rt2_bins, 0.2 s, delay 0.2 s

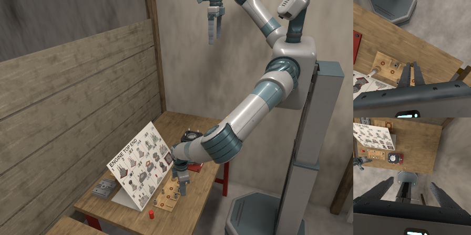R 438 -60 705, 0 0 -100, 0 -100 0, 128. L 422 491 83, 0 0 -100, -59 81 0, 11. Base. Camera 63 1199 977, 39 -77 -50, -90 -42 -6

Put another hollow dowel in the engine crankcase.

0 128 128 128 128 128 128 0 133 97 149 128 128 141 255 128 128 128
